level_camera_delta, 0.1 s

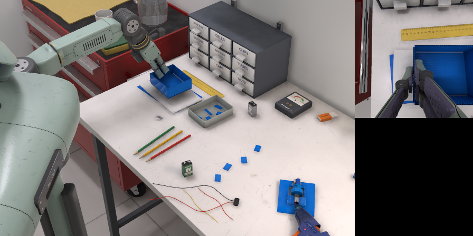R -92 994 1483, 36 90 25, 56 0 -83, 2. Camera 1061, -2 63 78, 100 4 0

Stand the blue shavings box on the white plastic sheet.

R497510501500500500498
